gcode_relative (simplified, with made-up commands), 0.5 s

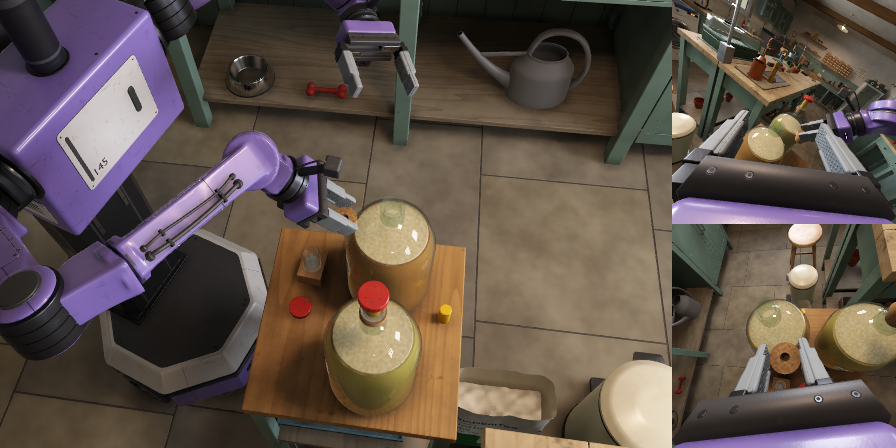R 549 46 305, 53 31 -78, 51 -86 0, 41. L 521 245 400, 67 -73 -14, -66 -67 33, 94. Base. Camera 816 -420 1172, -27 44 -86, 89 46 -4

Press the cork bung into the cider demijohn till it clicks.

T1 G91 G1 X15.2 Y17.4 Z21.5 A0.4 B-0.1 C1.3 S31.0
